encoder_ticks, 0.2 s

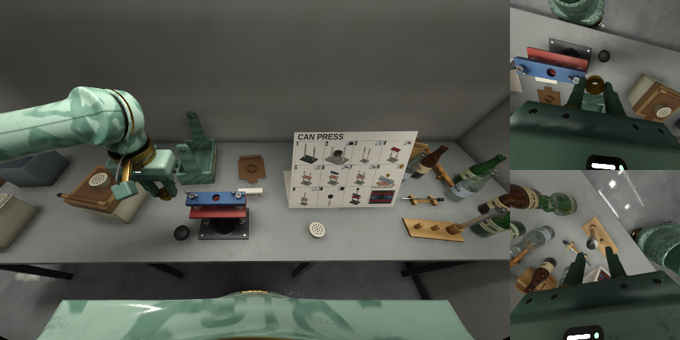R joints 105 84 -115 57 -109 94 -117, 340 -709 1013, -1 1 -100, -87 50 1, 38. L joints 87 57 -83 132 126 -115 -68, 345 220 1063, -1 0 -100, 0 100 0, 33. Torso joints 396. Base. Head 0 52. Camera 122 0 1427, 62 0 -78, 0 -100 0
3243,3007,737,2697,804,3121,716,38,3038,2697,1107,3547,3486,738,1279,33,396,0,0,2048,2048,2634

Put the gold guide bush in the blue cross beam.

3244,3008,738,2697,803,3123,715,38,3086,2568,1087,3501,3515,737,1367,0,396,0,0,2048,2048,2634
